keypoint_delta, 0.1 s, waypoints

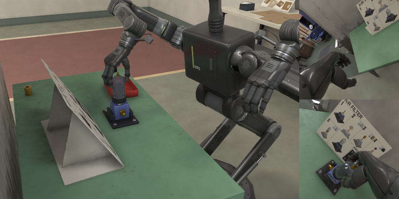R -123 488 1116, 1 100 1, -74 1 -67, 63, tips 16 8 124, 23 86 125, 6 86 125, -10 40 63, -21 39 57. L 298 410 768, 0 100 0, 82 0 57, 52, tips 15 -13 124, 21 -80 125, 4 -80 125, -12 -81 122, -28 -83 109. Base. Camera 652, 0 45 89, 100 0 0

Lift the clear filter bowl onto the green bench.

R499499499524500461475500538t500500500i500500500m500500500r500500502l500500502 L500500500503500502496500497t501500500i500500500m500500500r500501500 B500501500
